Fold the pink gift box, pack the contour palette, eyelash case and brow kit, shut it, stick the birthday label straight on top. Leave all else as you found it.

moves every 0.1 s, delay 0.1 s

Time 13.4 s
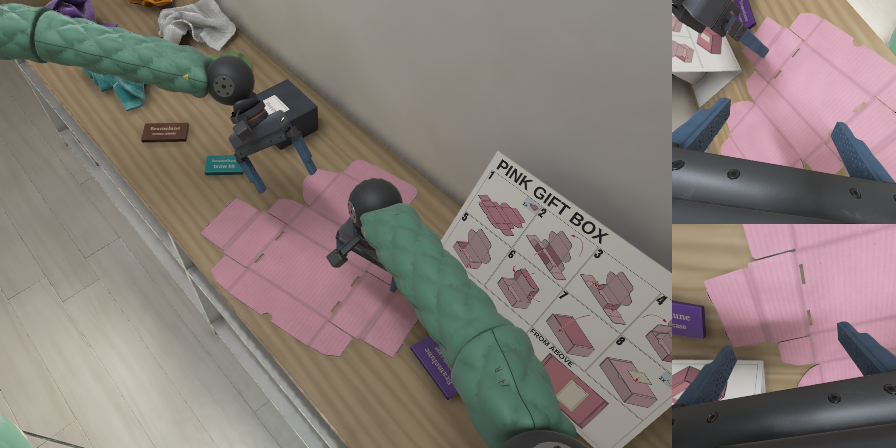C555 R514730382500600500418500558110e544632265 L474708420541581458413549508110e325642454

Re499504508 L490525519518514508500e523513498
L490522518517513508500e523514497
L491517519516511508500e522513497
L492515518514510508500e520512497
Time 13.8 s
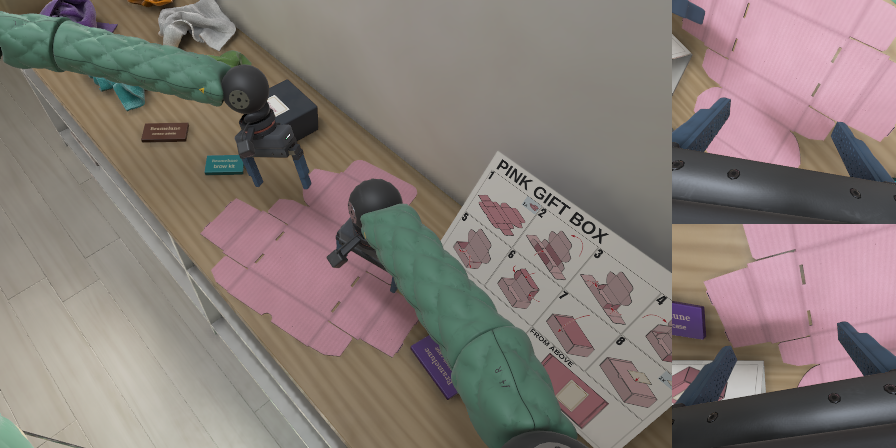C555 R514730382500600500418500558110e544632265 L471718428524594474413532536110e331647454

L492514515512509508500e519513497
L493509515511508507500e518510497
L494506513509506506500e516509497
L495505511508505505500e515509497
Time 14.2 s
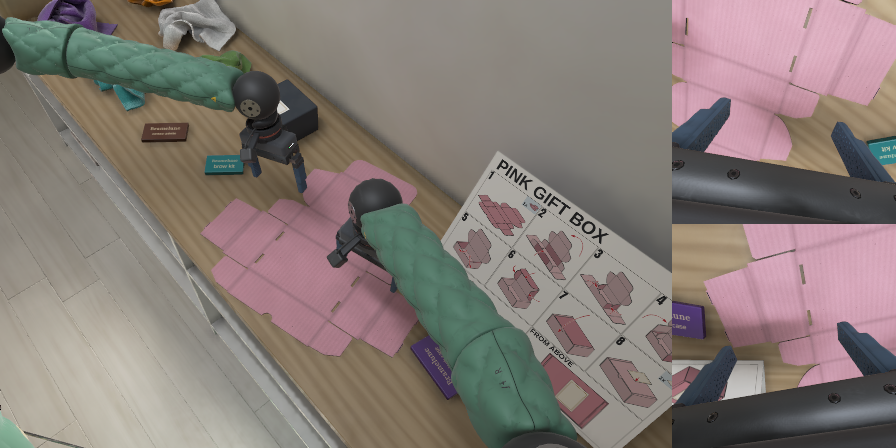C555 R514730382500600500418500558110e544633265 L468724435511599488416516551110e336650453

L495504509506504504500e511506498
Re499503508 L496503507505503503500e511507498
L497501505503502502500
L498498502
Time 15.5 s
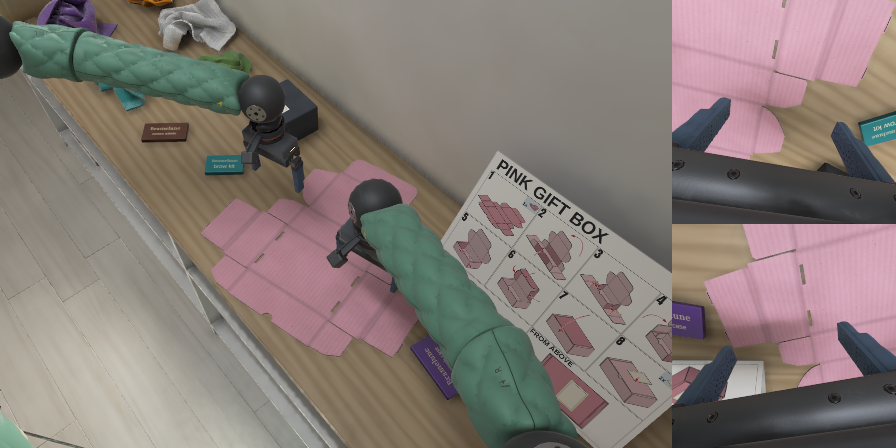C555 R514730381500600500418500558110e544632265 L467726439505600496418506557110e339651453

hold
L499499500
R499499500 L499499500500500500477
R501515501 L499512500
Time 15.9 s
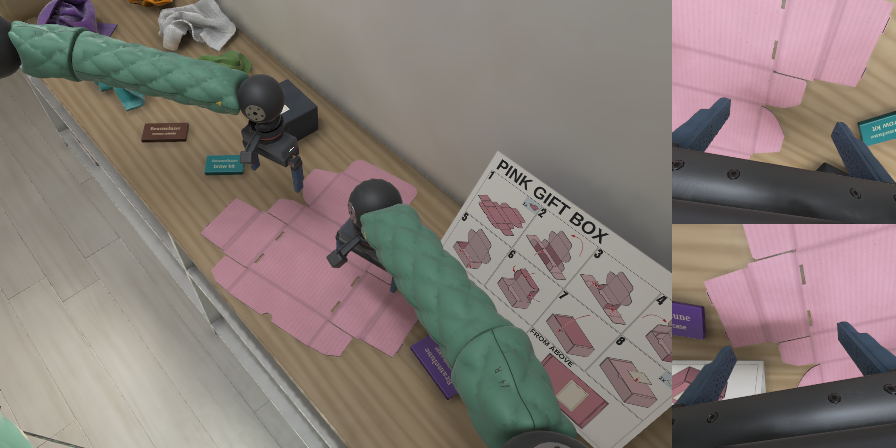C555 R514730381500600500418500558110e544632265 L466726439505600496418506557110e338651453

R503538503 L499530499
R503554503e497529522 L500543499e508517497
R502556502500499499500 L501545500e513525495
R501544500 L500544500501500500500
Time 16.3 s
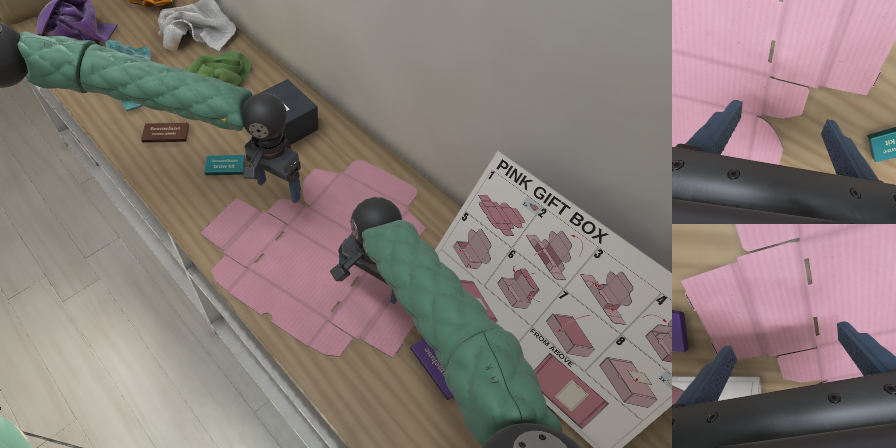C555 R516747383500600500418500558110e543639269 L467739439505600496418506557087e340655452

R499525500 L499544498
R498516498 L498537498
R498512498 L498525499
R498509499 L498514500
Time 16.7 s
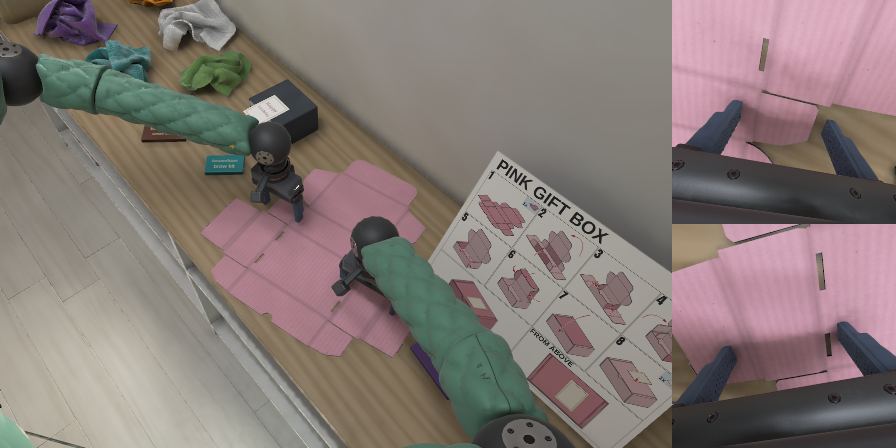C555 R516758383500600500418500557110e543645272 L467756438504600497418505557087e342665450

L499505500
L503502498
L508502495
L509501494
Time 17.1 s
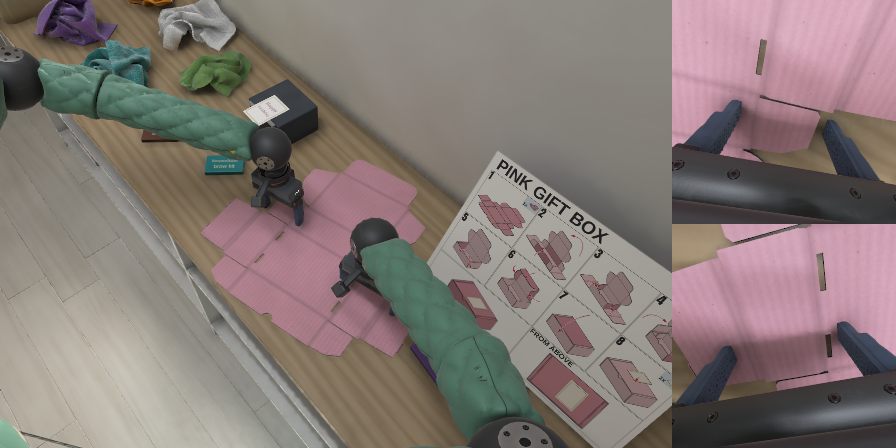C555 R516758383500600501418500557110e543646272 L467758438504600498418504557088e344667450

hold
L503498497499501498500
L502496497498501497500
L502489497496500494500
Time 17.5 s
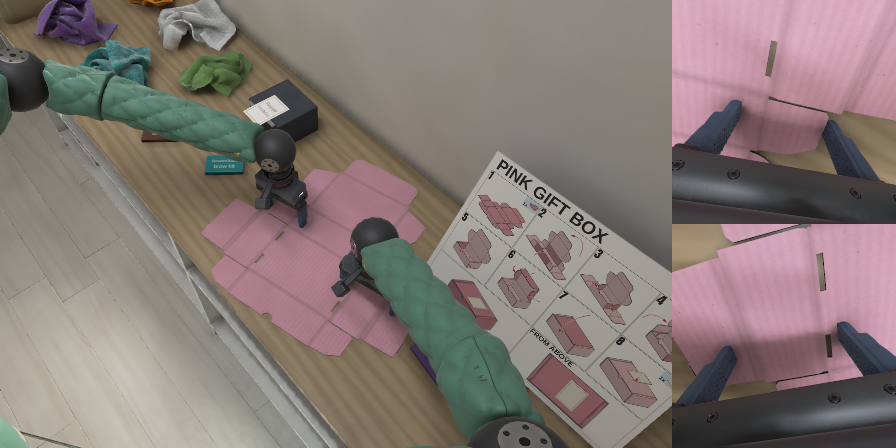C555 R516758383500600500418500557110e543646272 L469758437503600498418504557088e346667449

L502481497494500491500
L504475495495500492500
L508474492497500495500
L513473489498500497500
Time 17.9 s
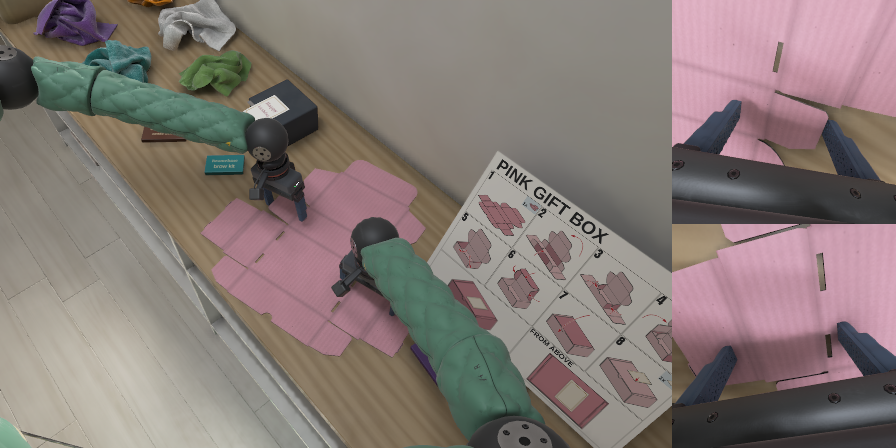C555 R516758383500600500418500557110e543646272 L470752437512599492419514557089e341667450

L518475486498500497500
L523479482497500496500
L527484479497500495500
L530491477494501492500
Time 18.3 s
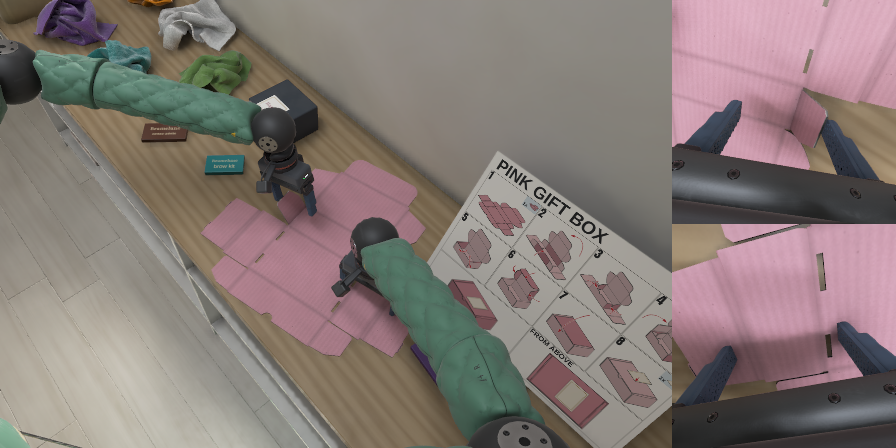C555 R516758383500600500418500557110e543646272 L477742431515598490419518556087e344664450

L529499477491500488500e510520494
L522506482490500486500e501526495
L515512488491500487500e496529495
L509517492493500490500e497526495
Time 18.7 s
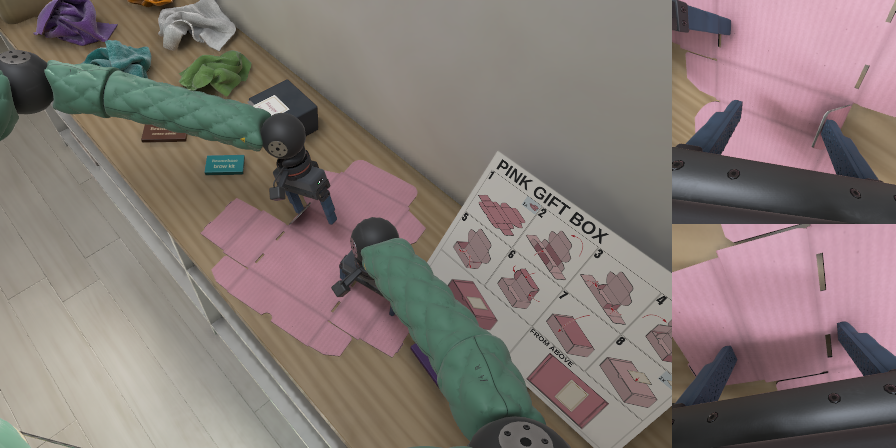C555 R516758383500600500418500557110e543646273 L488742423529594480424535554087e348668449

L506517494e505520494
L504515495
L502513497
L501508499
